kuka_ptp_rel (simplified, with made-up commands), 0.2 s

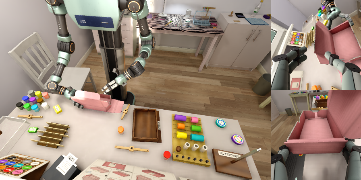R joints -2 8 65 74 -82 -26, 360 -95 25, 0 90 -44, 100 0 0, 115, tips 0 -66 146, 12 66 147, -12 66 147. L joints -24 15 120 65 -59 -28, 395 112 205, 46 -74 -49, -71 2 -71, 44, tips 0 31 145, 12 -30 146, -12 -30 146. Torso joints 805. Base. Camera 905 373 817, -66 -10 -74, -16 99 1

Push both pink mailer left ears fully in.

R: PTP_REL {A1 -0.02, A2 0.07, A3 0.00, A4 0.11, A5 -0.03, A6 -0.05}
R: GRIP(100.3)
L: PTP_REL {A1 1.14, A2 9.54, A3 -1.38, A4 4.78, A5 -1.00, A6 8.21}
L: GRIP(44.8)
